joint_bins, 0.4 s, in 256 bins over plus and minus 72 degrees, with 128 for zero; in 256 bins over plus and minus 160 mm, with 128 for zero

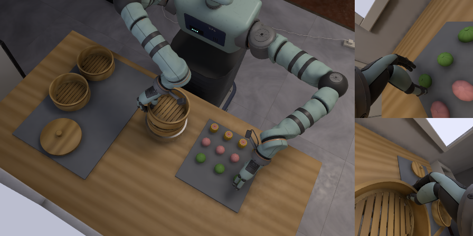R joints 140 29 -101 80 -124 115 -100, 586 2 956, 0 0 -100, 71 -71 0, 0, tips 14 33 104, 18 44 104, 5 43 105. L joints 93 98 -79 102 99 -53 41, 599 402 857, 0 0 -100, -100 10 0, 58, tips 12 -4 105, 18 -74 106, 3 -75 105. Torso joints 109. Base. Camera 1006 289 1916, -41 -17 -89, -50 86 7

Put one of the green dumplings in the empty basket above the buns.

125 130 128 134 125 121 128 0 128 128 128 128 128 128 128 128 128 122 125 122 129 117 140 132 149 128 121 128 128 133 128 128 131 128 130 128 128 128
